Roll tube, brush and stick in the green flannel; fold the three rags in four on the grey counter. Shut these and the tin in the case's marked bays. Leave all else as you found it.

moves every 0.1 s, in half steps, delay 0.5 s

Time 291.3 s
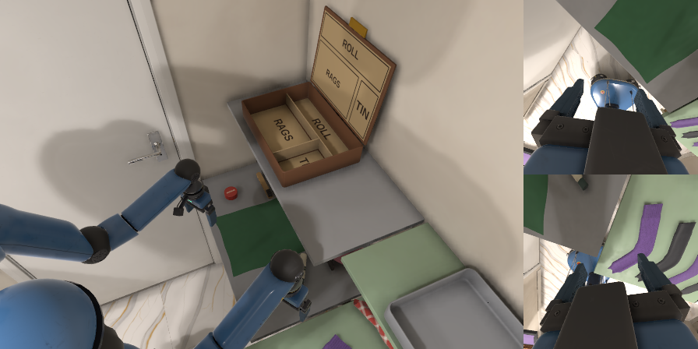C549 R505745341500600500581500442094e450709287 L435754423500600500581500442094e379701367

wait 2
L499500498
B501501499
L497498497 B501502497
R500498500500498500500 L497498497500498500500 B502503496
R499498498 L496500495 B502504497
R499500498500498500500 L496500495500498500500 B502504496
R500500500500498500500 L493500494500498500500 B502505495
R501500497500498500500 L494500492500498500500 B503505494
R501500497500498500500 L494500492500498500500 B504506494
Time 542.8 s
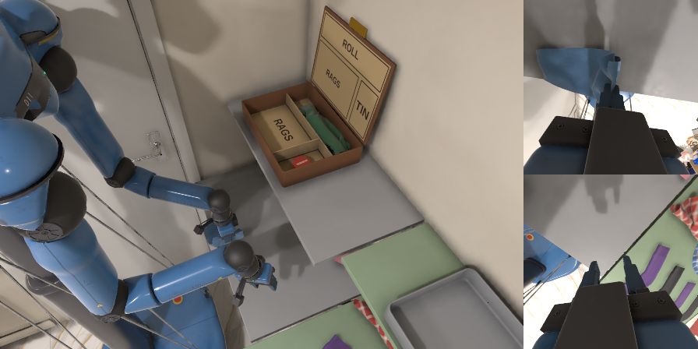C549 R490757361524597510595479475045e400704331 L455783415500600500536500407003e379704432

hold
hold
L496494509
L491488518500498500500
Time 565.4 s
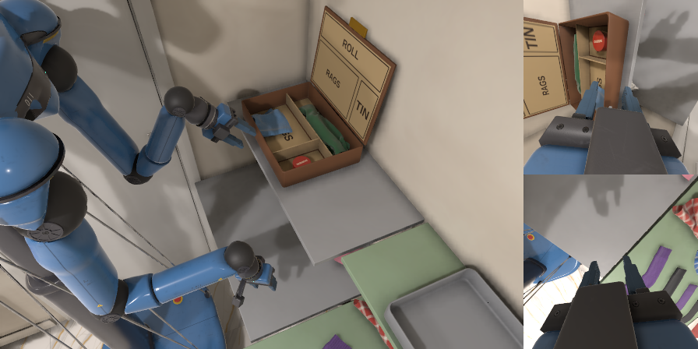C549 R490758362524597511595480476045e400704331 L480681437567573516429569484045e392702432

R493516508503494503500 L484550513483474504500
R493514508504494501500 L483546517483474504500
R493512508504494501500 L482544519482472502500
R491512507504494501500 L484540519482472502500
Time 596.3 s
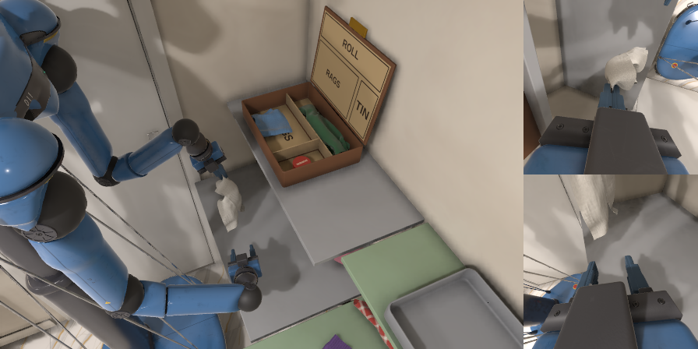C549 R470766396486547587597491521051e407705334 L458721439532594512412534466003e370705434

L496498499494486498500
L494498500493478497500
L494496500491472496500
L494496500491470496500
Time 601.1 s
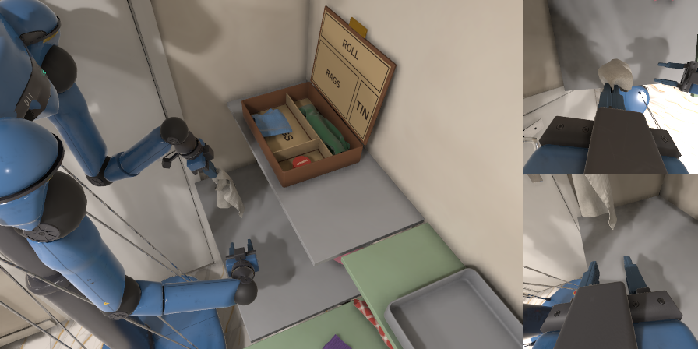C549 R469765403490546588599494515047e405705333 L451718438532594512511509401003e364705435

R497500546503510503500
R498502549503508503500
R499506547502508501497
R501508548502506501500
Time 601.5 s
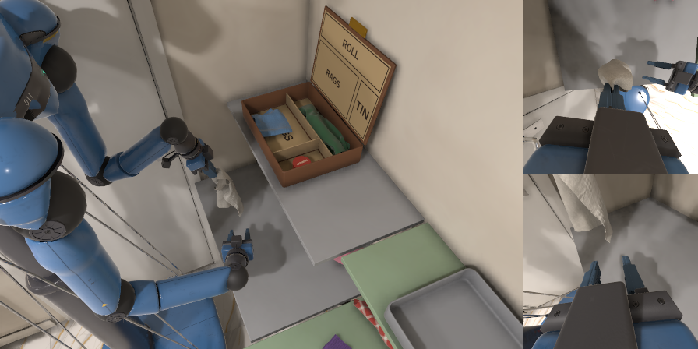C549 R467764413499545589600497503043e402705331 L450718438532594512511509401003e364705435

R502506546
R503506542
R503508536
R502508527
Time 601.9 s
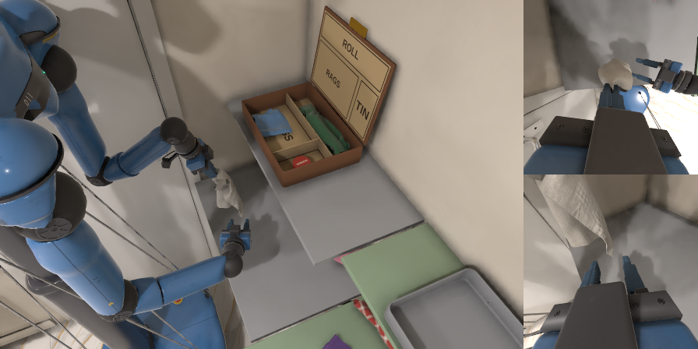C549 R467765424504543590600499496043e404705331 L450718438532594513511509401003e364705435

R502504518
R499502508
hold
hold
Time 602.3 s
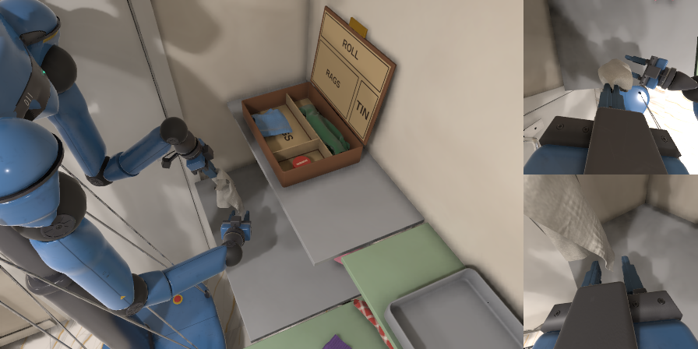C549 R468766434506542590600500494040e409705335 L450718438532594512511509401003e364705435

hold
R500498500500502500460
hold
R500500500
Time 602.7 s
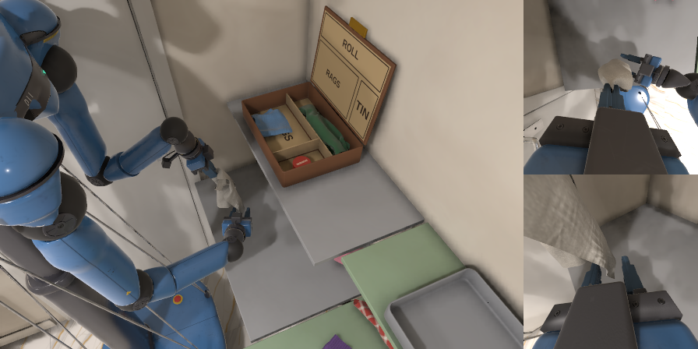C549 R468767437506542590600500494040e412705337 L450718438532594512511509401003e364705435

hold
hold
hold
hold
hold
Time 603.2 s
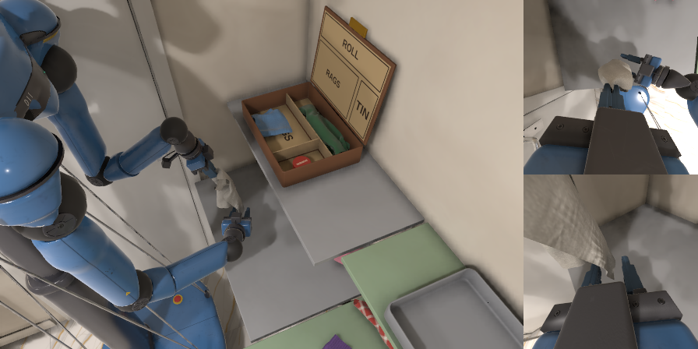C549 R468767437507542590600500493033e411705337 L450718438532594512511509401003e364705435

hold
hold
hold
R503494486496498500500 L502502501502506501500
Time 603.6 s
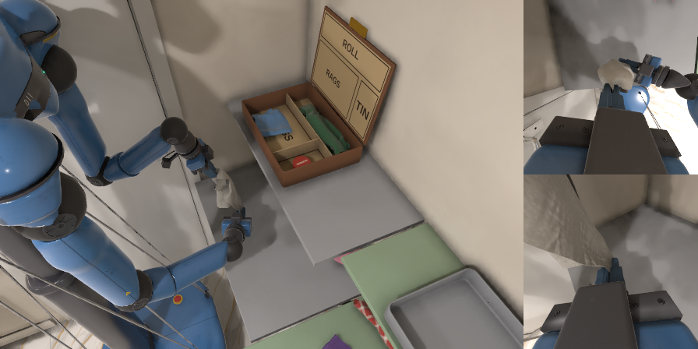C549 R468767437507542590600500493005e411705337 L450718438532594512511509401003e364705435

R505488472490494498500 L502506501504514501500
R507482460486492497500 L502508501507522503500
R508476452484492496500 L502510501509528504500
R508472452482492495500 L504512501509530504500
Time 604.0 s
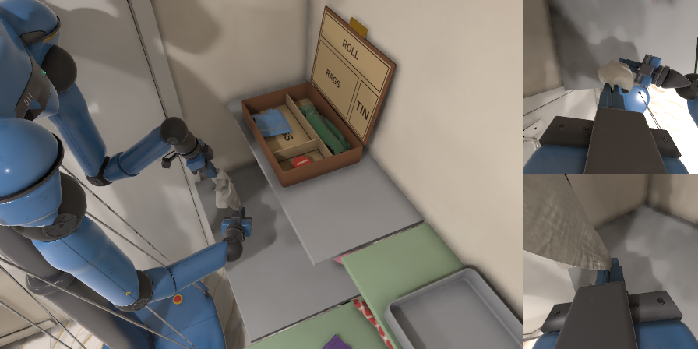C549 R468767437507542590600500493005e411705337 L450718438532594512511509401003e364705435

R505472453482492495500 L504514501509530504500
R506470457482490495500 L504514501510530506500
R505470459481490495500 L504514501510530506500
R504470461481492495500 L506512502509530504500
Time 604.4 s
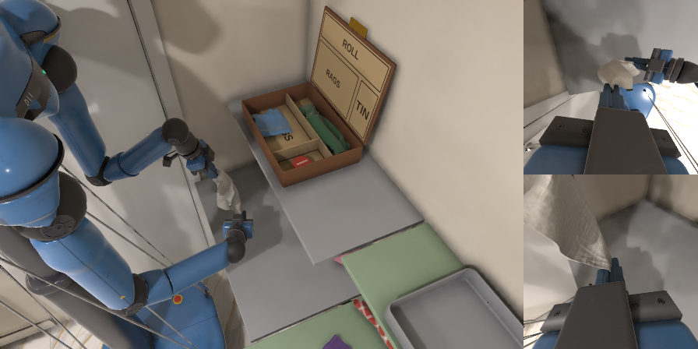C549 R469764430503549587600498497005e409705335 L451720439532594512499513401003e363705435

R502470462481492493500 L506512502507530503500
R503468465478494489500 L504514500507530503500
R502466467477494487500 L503514499508530501500
R502464468480494486500 L504514500506532500500
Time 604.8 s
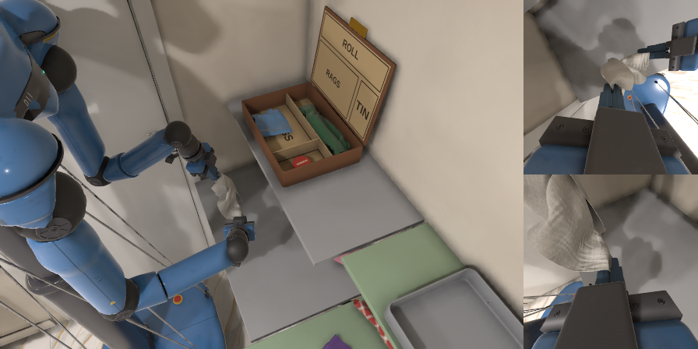C549 R470758420500561579600494505005e405705332 L452723439531594512475520405003e363705435

R501462470480496486500 L504514500506532502500
R501462470477496487500 L504514500506530502500
R500462472477494487500 L504516500506530502500
R499460474477494487500 L504516500506532500500
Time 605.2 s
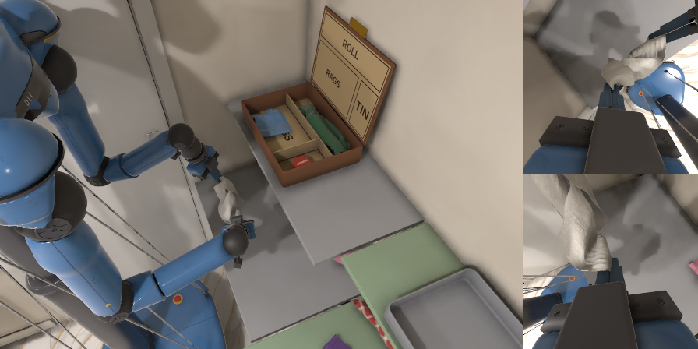C549 R471751412501573569599489511005e402705331 L453726439531594511454525415003e362705434

R499460476479496488500 L503516499506532500500
R499460480482496486500 L503514499506528502500
R498466484483496489500 L503510499506522502500
R498474489486496492500 L503508499504518501500
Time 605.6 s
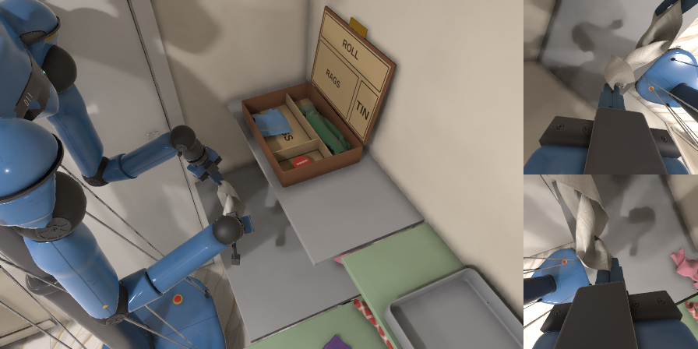C549 R472743405507583556597481517005e401704329 L454729439532594507434528430003e361705434

R499482491491498495500 L502506501502512501500
L502502501502506501500
hold
R500500500
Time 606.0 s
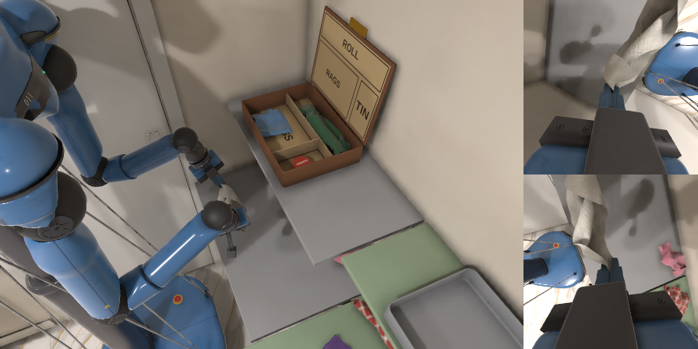C549 R471734400514589543594474524005e401704329 L455733439532595504420530448003e361704434

hold
L500500500
hold
hold
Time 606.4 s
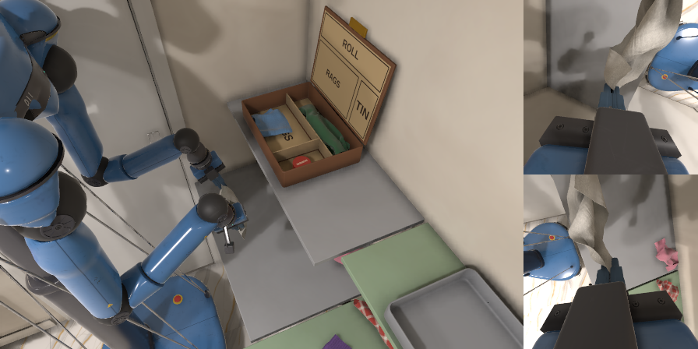C549 R471731398516591538592472526005e402705329 L455734439532595504416530455003e361704434

hold
hold
hold
hold
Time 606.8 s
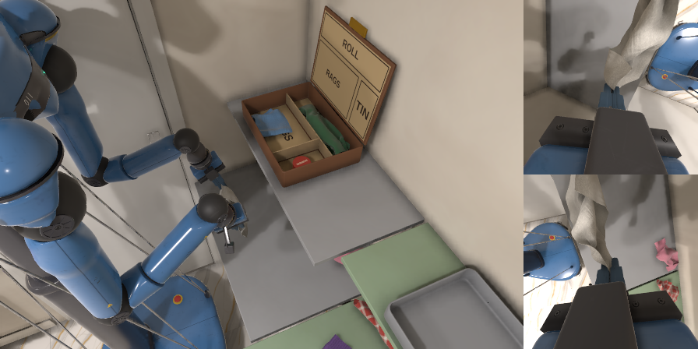C549 R471731398516591538592472526005e402705329 L455734439532595504416530455003e361704434

hold
hold
R499494497496500499500 L500506494497506497526
R500488496491500496500 L502514488491512495537
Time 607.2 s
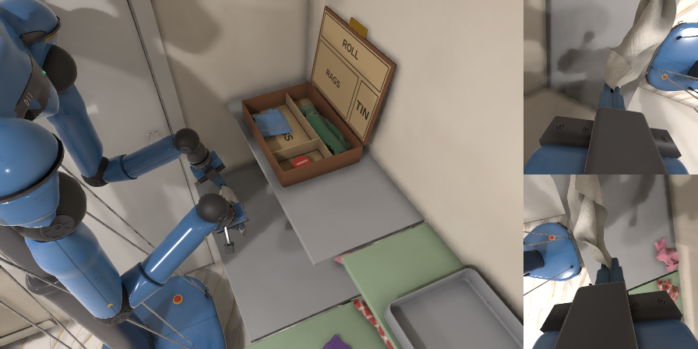C549 R471731398516591538592472526005e402705329 L455734439532595504416530455003e361704434

R501478492488500493500 L500520496482512495500
R506468485487500490500 L496522505474508494540
R507466481485502490500 L493522512470506495540
R507468481485502490500 L492522514468506494531
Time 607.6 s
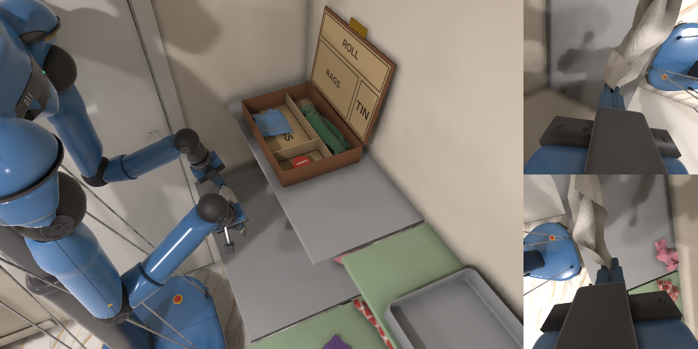C549 R471731398516591538592472526005e402705329 L455734439532595503416530455003e361704434

R506472485488500491500 L495524509469506492500
R504476489492500493500 L497528503471504493500
R504480491492500493500 L497530501471502493500
R504482491491500495500 L497532501471502493500
